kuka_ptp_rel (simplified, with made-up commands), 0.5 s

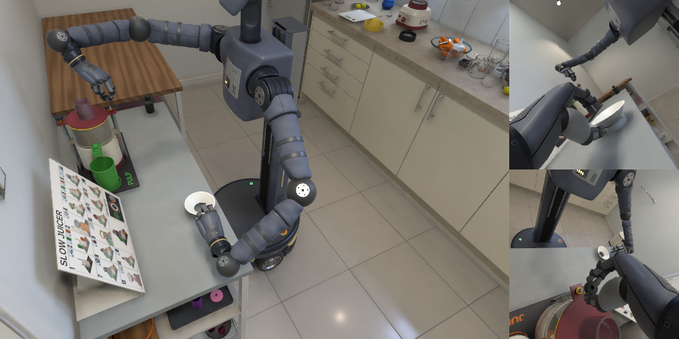R joints 98 25 -88 54 131 -106 -97, 564 -144 1053, -1 2 -100, -71 70 3, 18, tips 15 28 125, 24 61 126, 6 62 125, -10 43 55, -22 42 51. L joints 5 57 -22 67 150 -98 -115, 364 340 803, 0 -81 -59, 0 59 -81, 30, tips 15 -24 124, 23 -69 126, 6 -69 125, -10 -40 66, -21 -39 60. Torso joints 654. Base. Camera 560 1033 1718, -34 -63 -69, -90 44 4

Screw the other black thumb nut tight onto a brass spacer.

R: PTP_REL {A1 -1.31, A2 0.86, A3 0.34, A4 1.20, A5 -0.39, A6 1.20, A7 -0.54}
R: GRIP(3.3)
L: PTP_REL {A1 0.02, A2 -0.02, A3 -0.01, A4 -0.05, A5 -0.01, A6 -0.04, A7 -0.01}
L: GRIP(29.8)
